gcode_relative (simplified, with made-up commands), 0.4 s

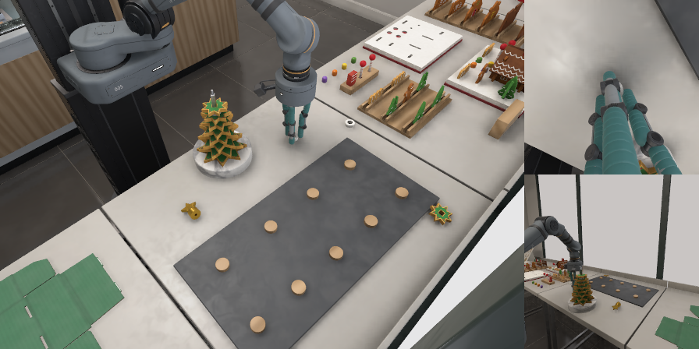R 569 256 24, 0 0 -100, 100 0 0, 25. Base. Camera 1048 -294 725, -48 42 -77, 69 72 -3

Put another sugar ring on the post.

G91 G1 X-11.4 Y-21.9 Z68.8 A0.0 B0.2 C-3.3 S19.9
